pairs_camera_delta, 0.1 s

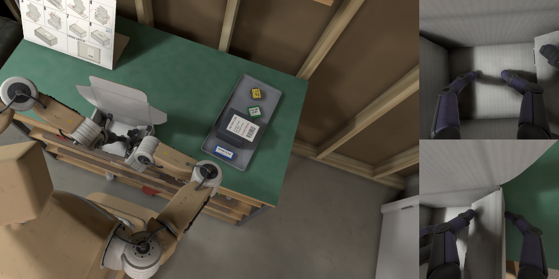R -257 -19 1257, -10 -36 93, 89 38 25, 54, tips 0 -35 147, 0 36 147. L -381 -20 1274, 5 -6 100, 95 32 -3, 45, tips 0 31 146, 0 -31 147. Base. Camera 1230, 9 -36 -93

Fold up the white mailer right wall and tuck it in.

R: position x=-1 y=+0 z=+5 rotation rx=-1.5 ry=+4.2 rz=-0.7 grip=-15 thumb thumb_x=+0 thumb_y=+1 thumb_z=+0 index index_x=+0 index_y=-5 index_z=+0 | L: position x=-4 y=+5 z=+11 rotation rx=-0.8 ry=-0.4 rz=-0.3 grip=-15 thumb thumb_x=+0 thumb_y=-5 thumb_z=-1 index index_x=+0 index_y=+4 index_z=+1 | base forward=+0 left=+0 turn_left=+0.0
